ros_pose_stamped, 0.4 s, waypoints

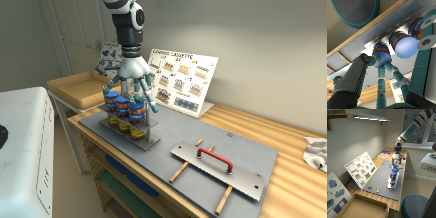R 400 256 1001, 0 1 -100, 90 44 0, 15, tips 0 -15 147, 113 -36 129, 9 12 147, -9 13 147, -112 -36 130. Base. Camera 227 -247 1252, 43 76 -48, 87 -49 -1
pose: {position: {x: 0.4000, y: 0.2557, z: 1.0007}, orientation: {x: -0.530, y: -0.848, z: -0.003, w: 0.001}}
gripper: {position: 0.0148}
thumb: {thumb_x: 0.0000, thumb_y: -0.0153, thumb_z: 0.1465}
index: {index_x: 0.1130, index_y: -0.0363, index_z: 0.1287}
middle: {middle_x: 0.0092, middle_y: 0.0123, middle_z: 0.1466}
ring: {ring_x: -0.0091, ring_y: 0.0126, ring_z: 0.1466}
little: {little_x: -0.1118, little_y: -0.0363, little_z: 0.1302}
base: {forward: 0.0000, left: 0.0000, turn_left: 0.000}

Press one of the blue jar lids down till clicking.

pose: {position: {x: 0.3969, y: 0.2544, z: 0.9796}, orientation: {x: -0.530, y: -0.848, z: -0.002, w: 0.002}}
gripper: {position: 0.0149}
thumb: {thumb_x: 0.0000, thumb_y: -0.0151, thumb_z: 0.1467}
index: {index_x: 0.1132, index_y: -0.0362, index_z: 0.1286}
middle: {middle_x: 0.0093, middle_y: 0.0124, middle_z: 0.1469}
ring: {ring_x: -0.0094, ring_y: 0.0134, ring_z: 0.1467}
little: {little_x: -0.1132, little_y: -0.0371, little_z: 0.1288}
